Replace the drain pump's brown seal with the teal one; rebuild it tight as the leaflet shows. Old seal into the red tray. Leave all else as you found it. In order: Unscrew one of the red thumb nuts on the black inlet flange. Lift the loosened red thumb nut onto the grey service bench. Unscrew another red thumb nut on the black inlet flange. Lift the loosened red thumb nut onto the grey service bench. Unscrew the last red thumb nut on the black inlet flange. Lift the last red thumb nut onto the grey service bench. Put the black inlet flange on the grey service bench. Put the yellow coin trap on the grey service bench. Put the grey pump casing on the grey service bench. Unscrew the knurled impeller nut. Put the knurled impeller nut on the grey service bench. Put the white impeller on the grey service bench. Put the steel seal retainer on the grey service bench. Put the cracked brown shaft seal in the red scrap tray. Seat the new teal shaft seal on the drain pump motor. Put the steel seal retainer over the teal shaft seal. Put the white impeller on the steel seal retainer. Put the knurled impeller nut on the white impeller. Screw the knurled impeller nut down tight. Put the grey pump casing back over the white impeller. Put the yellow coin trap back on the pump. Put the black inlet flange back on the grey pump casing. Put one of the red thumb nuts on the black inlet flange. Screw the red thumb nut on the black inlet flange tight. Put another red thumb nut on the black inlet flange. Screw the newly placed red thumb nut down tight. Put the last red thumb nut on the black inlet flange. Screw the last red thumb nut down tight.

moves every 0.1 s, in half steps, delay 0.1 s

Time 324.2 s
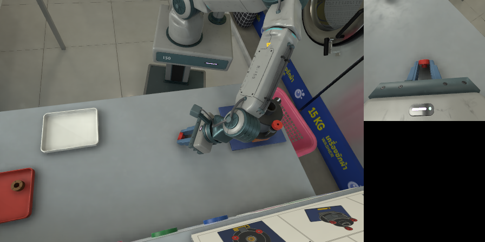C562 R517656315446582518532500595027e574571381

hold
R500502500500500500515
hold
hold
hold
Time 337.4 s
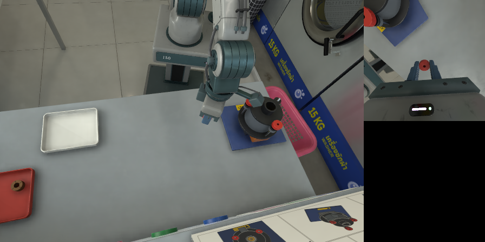C562 R535629322501600500476500403026e523536401

R575452521500390500500
R579460524500390500500
R582468525500392500500
R586474528498392500500
R588482528498392498500e517500506
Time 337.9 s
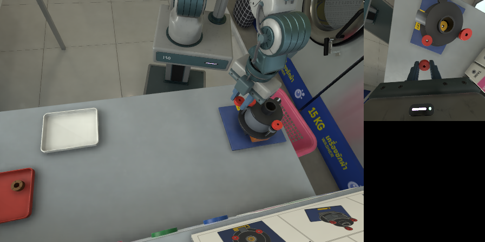C562 R556618328501600500569500428026e525533406

R588486526500392498500e519502498
R590492527500392500500
R588496526500392500500
R584498525498396500500
R577500524498406500500
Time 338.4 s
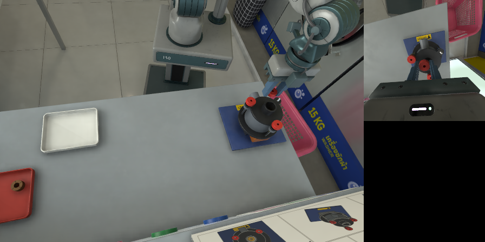C562 R579615335501600500598499518026e529534405

R559504520500428500500
R540504513500450498500e496512474
R521502507500474498500e486510478
hold
hold
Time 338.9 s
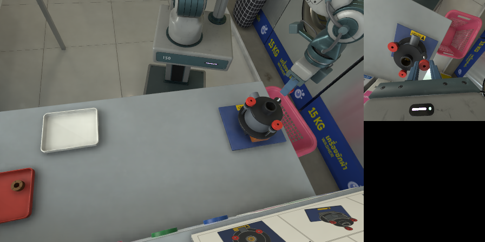C562 R591616339501600500578499563026e530537400

hold
hold
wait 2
R500514498
R500530498
R500538498
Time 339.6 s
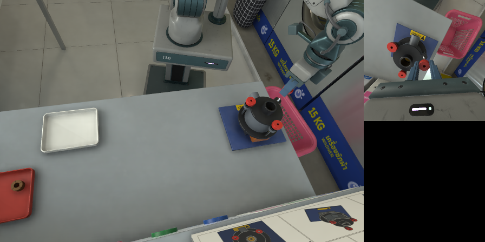C562 R591618339501600500578499562026e530537399

R500534498
R500528500
R500520500
R500516500
R500514500
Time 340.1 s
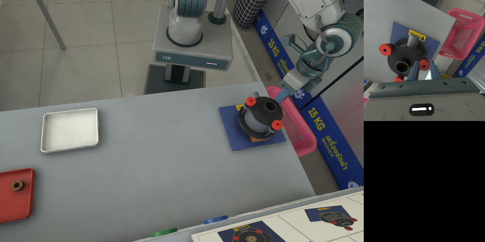C562 R591625338501600500578499562026e530539396

R500510500
hold
hold
R500502500500546500500
R500502500500592498500
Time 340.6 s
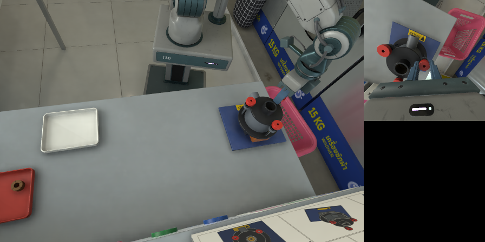C562 R591627338501600500585499553026e531539396

R500502500500612498500
R500502500500614498500
R500502500500616498500
R500502500500616498500
R500502500500616498500
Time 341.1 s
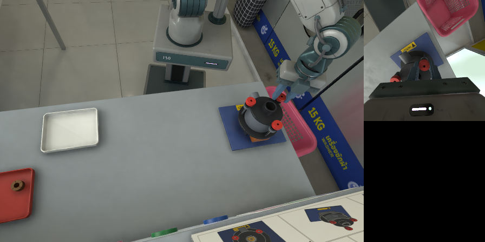C562 R591627338501600500593499464026e535537400

R500502500500616498500
R500502500500616498500
R500502500500616498500
R500502500502616498500
R500502500502614498500
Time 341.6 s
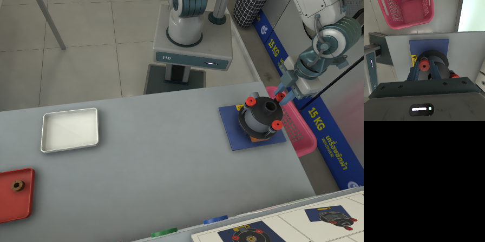C562 R591627338501600500515500401026e539536403

R500502500502614498500
R500502500502616498500
R500502500502616498500
R500502500502616498500
R500502500502616498500
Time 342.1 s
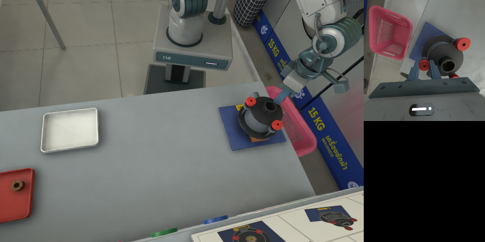C562 R591627338501600500416500446026e543536406

R500502500502616498500
R500502500502616498500
R500502500502614498500
R498502500500614498500
R498502500500614498500
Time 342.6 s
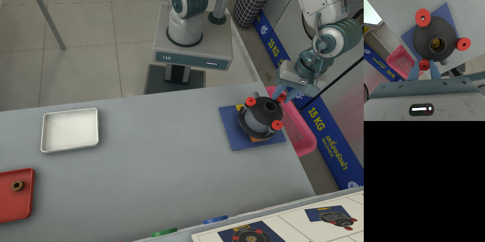C562 R591627338501600500407500536026e546536408

R498502500500616498500e520502511
R498502500500616498500
R498502500500616498500
R498502500502616500500
R498502500502614500500
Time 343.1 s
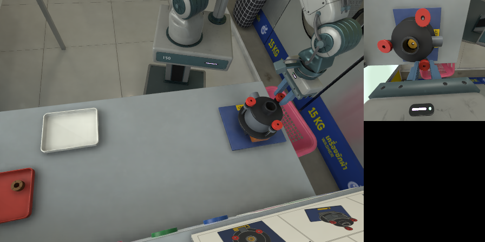C562 R591627338501600500485500599026e551536411

R498502500502614500500
R498502500502616500500
R498502500502612498500
R498502500502584498500
R498502500502556498500e517504506
